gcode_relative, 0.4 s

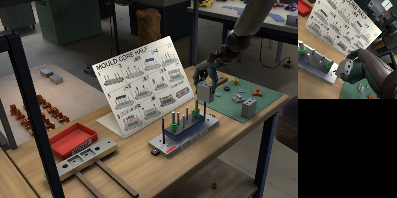R 566 6 157, 0 -1 -100, 98 21 0, 52, tips 15 15 125, 22 81 126, 4 82 126, -12 73 121, -27 87 110. Base. Camera -212 664 702, 76 -41 -50, -50 -87 -6

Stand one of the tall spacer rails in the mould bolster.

G91 G1 X0.4 Y0.0 Z-54.8 A0.0 B0.0 C0.0 S36.7
M100 (thumb) 1.7 -0.1 -1.0
